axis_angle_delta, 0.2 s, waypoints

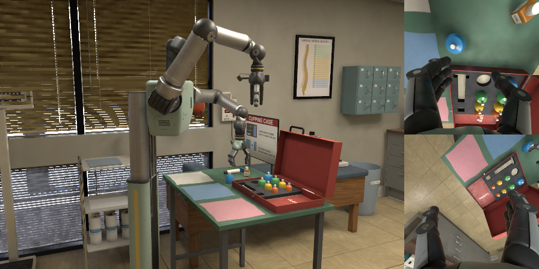R 482 -50 533, 0 0 -100, 0 100 0, 126, tips 0 -75 145, 23 74 147, 0 74 147, -23 74 147. L 382 360 136, 1 1 -100, 85 53 1, 77, tips 0 48 145, 23 -47 147, 0 -46 147, -23 -47 147. Base. Camera 504 -1680 631, -17 97 -15, 99 17 0

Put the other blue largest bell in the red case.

right position: 0.1 -0.1 -0.1; rotation: 0.65 -0.76 0.00 0.1
left position: -5.1 0.1 -2.0; rotation: 0.42 0.62 -0.66 0.7; gripper: 7.7; thumb: 0.0 0.0 0.0; index: 0.0 -0.1 0.0; middle: 0.0 -0.1 0.0; ring: 0.0 0.0 0.0
base: 0.0 0.0 0.0
